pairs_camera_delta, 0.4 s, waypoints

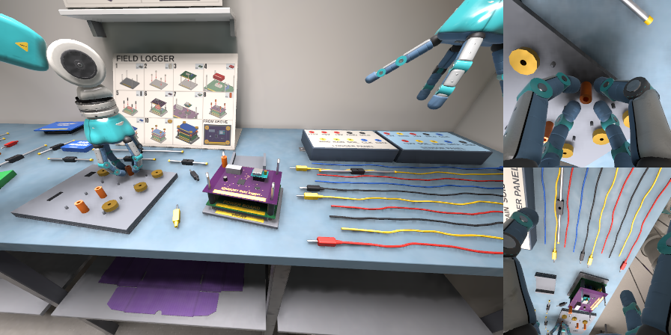R 303 -120 286, -13 83 55, -58 38 -72, 116, tips 0 -65 123, 95 0 110, 0 65 123, -96 0 108. L -301 -2 409, -1 83 56, 25 -54 80, 24, tips 0 18 123, 19 0 123, 0 -19 123, -19 0 124. Base. Head 0 34. Camera 268, 0 -82 -57

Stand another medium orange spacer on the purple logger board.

R: position x=+0 y=+0 z=+0 grip=-1 thumb thumb_x=+0 thumb_y=+0 thumb_z=+0 index index_x=+2 index_y=+0 index_z=-2 middle middle_x=+0 middle_y=+0 middle_z=+0 ring ring_x=+0 ring_y=+0 ring_z=+0 | L: position x=+0 y=+0 z=+0 grip=-11 thumb thumb_x=+0 thumb_y=-5 thumb_z=+0 index index_x=-5 index_y=+0 index_z=+0 middle middle_x=+0 middle_y=+6 middle_z=+0 ring ring_x=+6 ring_y=+0 ring_z=+0 | base forward=+0 left=+0 turn_left=+0.0
